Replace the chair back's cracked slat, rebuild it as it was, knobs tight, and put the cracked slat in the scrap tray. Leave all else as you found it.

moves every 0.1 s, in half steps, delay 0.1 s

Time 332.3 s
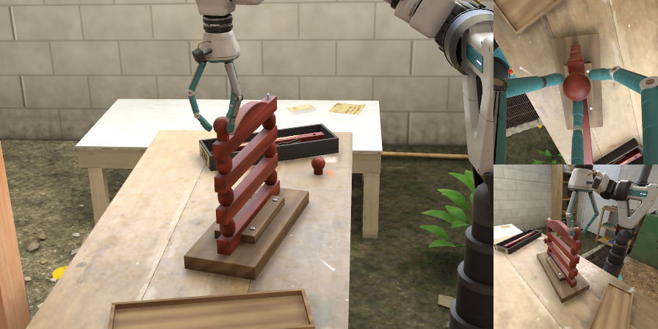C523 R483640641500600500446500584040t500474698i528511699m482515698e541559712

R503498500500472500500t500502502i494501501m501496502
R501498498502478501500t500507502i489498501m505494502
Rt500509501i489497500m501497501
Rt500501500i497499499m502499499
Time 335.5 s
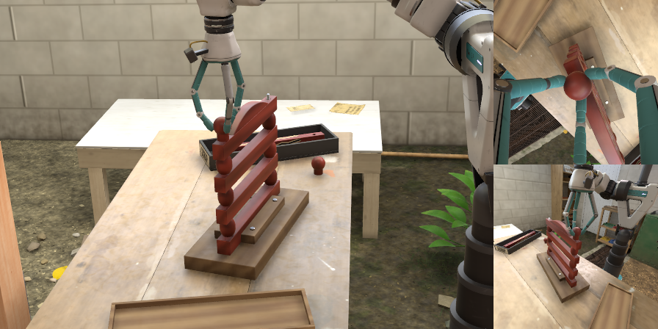C523 R484640641500600500473500596031t500480698i526505699m489516698e542558711

Rt500499500i501501500m499501500
Rt500499500i502501500m500501500
Rt500499500i502501500m500500499
Rt500495500i504504500m495501499
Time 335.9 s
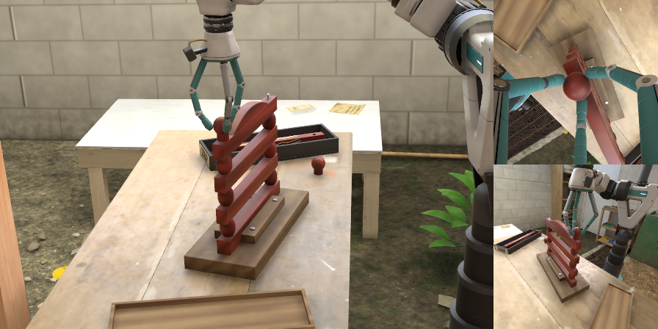C523 R483639641500600500474500596037t500476698i527506699m486519699e542557711

Rt500491501i502506500m488500500
Rt500493501i499507500m487499500
Rt500497501i498505500m492498501
Ri498503500
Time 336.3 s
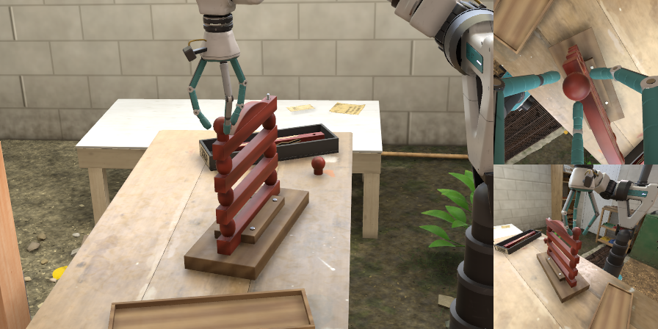C523 R483639641500600500474500597050t500468699i529513699m474518699e542557711

hold
Rm500499500
Ri500501500
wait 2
R503498497
hold
R503500497
hold
R504500498
hold
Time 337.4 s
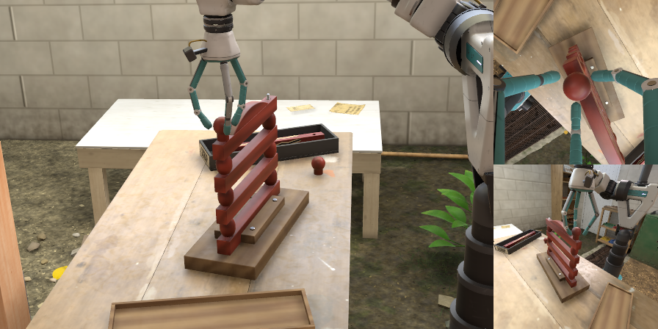C523 R483640641500600500474500596051t500468699i527516699m473516699e542558711

hold
hold
R503472497500492500500t500497500i502502500m498501500
R504446501500484500500
